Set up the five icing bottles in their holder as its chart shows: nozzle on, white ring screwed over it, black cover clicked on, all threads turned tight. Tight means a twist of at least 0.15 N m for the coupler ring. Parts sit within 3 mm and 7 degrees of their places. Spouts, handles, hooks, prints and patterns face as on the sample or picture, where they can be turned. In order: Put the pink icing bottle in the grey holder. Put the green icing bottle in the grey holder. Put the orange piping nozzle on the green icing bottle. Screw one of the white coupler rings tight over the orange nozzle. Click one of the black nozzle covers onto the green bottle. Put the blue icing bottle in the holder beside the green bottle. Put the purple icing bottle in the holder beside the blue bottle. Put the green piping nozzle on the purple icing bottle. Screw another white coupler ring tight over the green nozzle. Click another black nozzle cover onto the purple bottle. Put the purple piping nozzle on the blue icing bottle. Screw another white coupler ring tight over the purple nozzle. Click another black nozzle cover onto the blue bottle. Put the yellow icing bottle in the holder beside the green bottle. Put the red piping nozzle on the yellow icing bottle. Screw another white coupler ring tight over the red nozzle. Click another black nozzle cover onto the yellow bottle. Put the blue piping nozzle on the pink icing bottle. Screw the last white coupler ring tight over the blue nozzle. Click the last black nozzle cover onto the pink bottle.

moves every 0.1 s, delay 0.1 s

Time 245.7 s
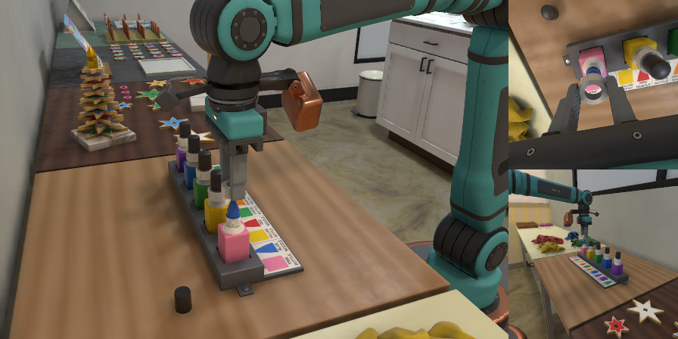C526 R491577388500600500463500593032

R501508501
R501514501
R501517501
R501516501
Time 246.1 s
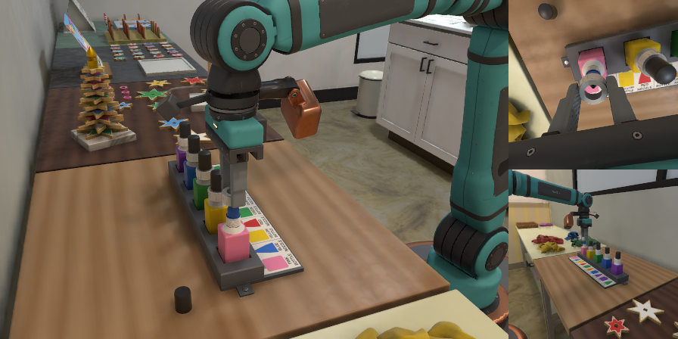C526 R491581388500600500462500593032

R501514501
R501510501
R500508501500502500500
R501504501500516500500
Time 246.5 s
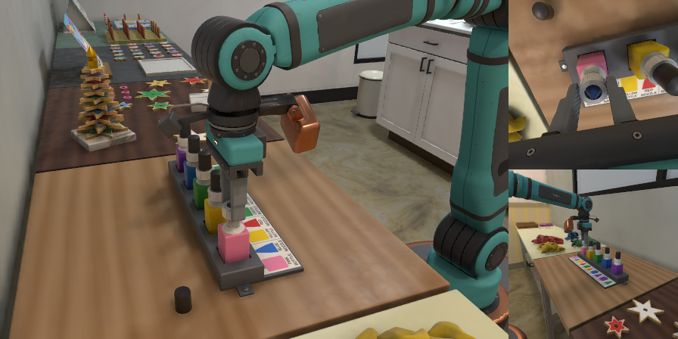C526 R491586388500600500462500593032

R501501501500532500500
R501501501500549500500
R501501501500558500500
R501501501500564500500
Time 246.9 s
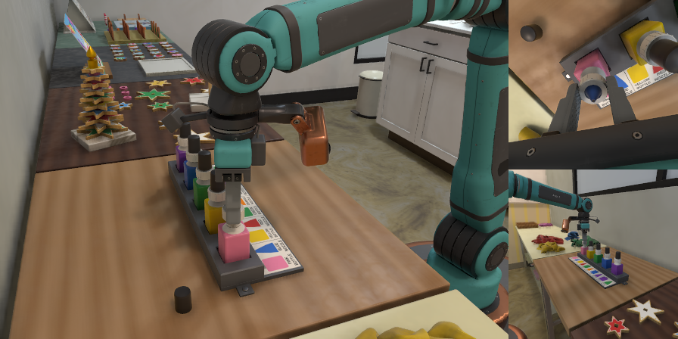C526 R491587388500600501505499600032

R501501501499565500500
R500501501499566500500
R500501501500565500500
R500501501500565500500
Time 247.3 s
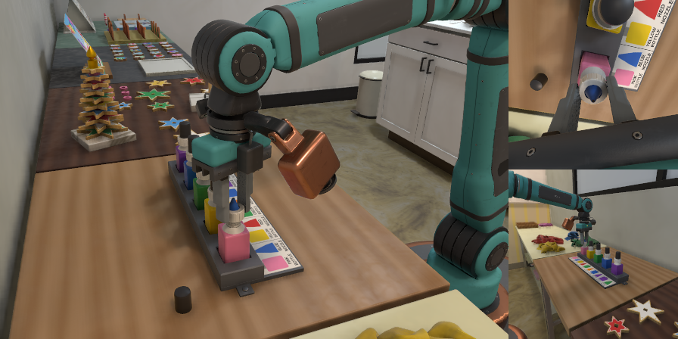C526 R491587388500600500577500564032

R501501501500565501500
R501501501500566501500
R501501501500566501500
R501501501500566500500
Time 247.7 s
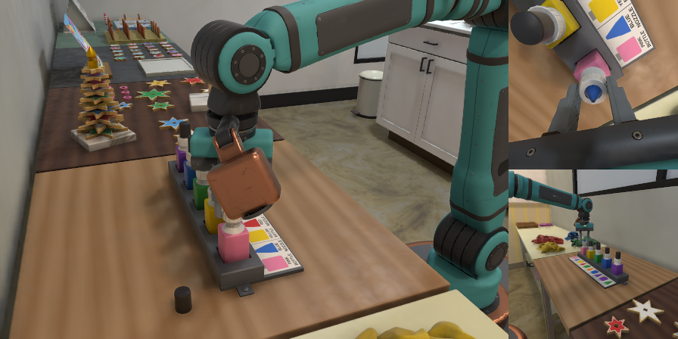C526 R491587388500600501599500486032

R501501501500565501500
R501501501500565501500
R501501501500565501500
R501501501500566500500
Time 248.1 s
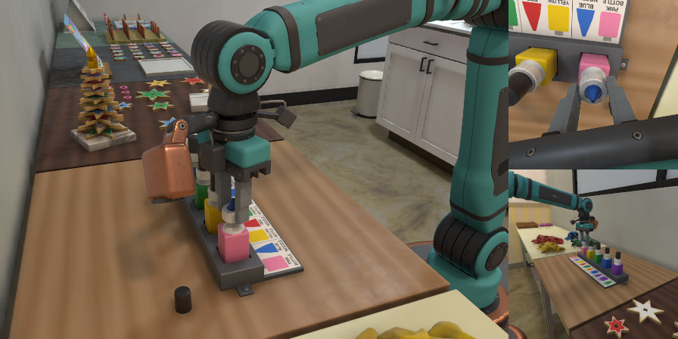C526 R491587388500600500557500418032

R501501501500566500500
R501501501500565500500
R501501501501565500500
R501500501501565500500
